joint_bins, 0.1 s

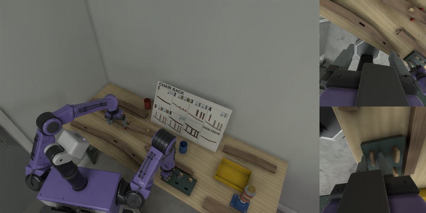R joints 146 19 -19 136 137 9 125, 311 -358 48, 0 -1 -100, 92 -39 0, 30. L joints 146 -8 34 80 9 -81 61, 506 -2 293, 0 0 -100, 0 -100 0, 94. Torso joints 681. Base. Camera -237 -437 1381, 64 13 -76, 17 -99 -3

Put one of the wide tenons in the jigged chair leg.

128 128 128 128 128 128 128 0 128 128 128 128 128 128 128 255 128 128 128 128
